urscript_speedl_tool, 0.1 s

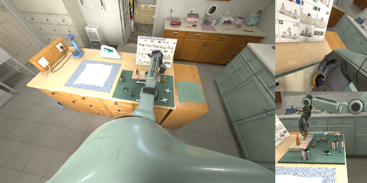R 205 685 682, -17 98 -9, 87 20 46, 53, tips 19 17 149, 30 89 150, 8 89 150, -13 48 80. Camera 762, 0 83 56, 100 0 0

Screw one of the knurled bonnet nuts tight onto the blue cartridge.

speedl(in_tool([-0.002, 0.001, 0.000, 0.00, 0.00, 0.00]), a=5)
rq_move(171)
set_thumb([0.003, 0.010, 0.002])
set_index([0.000, 0.000, 0.000])
set_middle([0.000, 0.000, 0.000])
set_ring([0.000, 0.000, 0.000])
